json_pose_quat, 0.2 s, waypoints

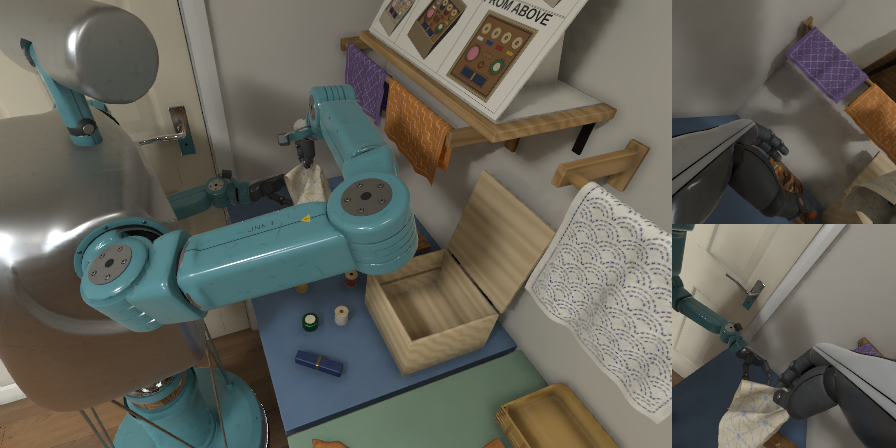R 449 4 329, 2 9 -100, 24 97 9, 0, tips 16 46 121, 21 57 125, 4 54 123. L 487 143 139, 39 -92 0, -92 -39 -1, 60, tips 15 -10 124, 21 -84 125, 4 -84 125. Base. Camera 105 -642 807, 41 63 -67, 84 -54 2
{"right": {"position": [0.449, 0.004, 0.329], "rotation": [0.004, 0.122, 0.991, 0.046], "gripper": 0.000, "thumb": [0.016, 0.046, 0.121], "index": [0.021, 0.057, 0.125], "middle": [0.004, 0.054, 0.123]}, "left": {"position": [0.487, 0.143, 0.139], "rotation": [0.387, 0.589, -0.392, 0.592], "gripper": 0.060, "thumb": [0.015, -0.010, 0.124], "index": [0.021, -0.084, 0.125], "middle": [0.004, -0.084, 0.125]}, "base": [0.000, 0.000, 0.000]}

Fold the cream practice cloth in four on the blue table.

{"right": {"position": [0.449, 0.003, 0.328], "thumb": [0.020, 0.073, 0.105], "index": [0.020, 0.034, 0.113], "middle": [0.004, 0.046, 0.119]}, "left": {"thumb": [0.015, -0.011, 0.124]}}
